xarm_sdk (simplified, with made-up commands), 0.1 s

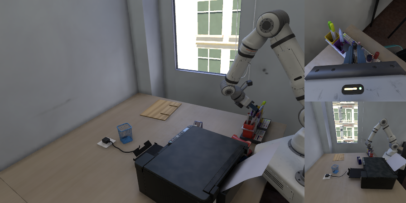R 420 1 168, -7 -74 -67, -100 10 -1, 10. Base. Camera -523 786 785, 88 -19 -43, -26 -96 -9
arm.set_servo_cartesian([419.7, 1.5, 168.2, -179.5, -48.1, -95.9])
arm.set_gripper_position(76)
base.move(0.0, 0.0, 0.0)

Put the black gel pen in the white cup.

arm.set_servo_cartesian([419.6, 2.8, 154.6, -179.5, -47.9, -96.0])
arm.set_gripper_position(169)
